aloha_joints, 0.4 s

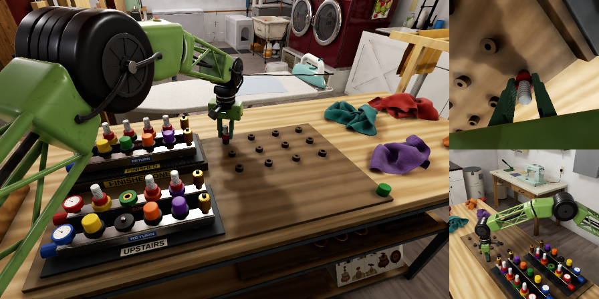R joints -5 56 57 0 67 -9, 1094 93 896, -1 0 -100, -24 97 0, 29. Torso joints 552. Base. Camera 459 -259 1367, 71 40 -59, 49 -87 0
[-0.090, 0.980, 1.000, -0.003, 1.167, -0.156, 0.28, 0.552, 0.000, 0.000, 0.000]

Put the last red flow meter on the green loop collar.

[-0.095, 0.898, 1.018, -0.004, 1.230, -0.450, 0.19, 0.552, 0.000, 0.000, 0.000]
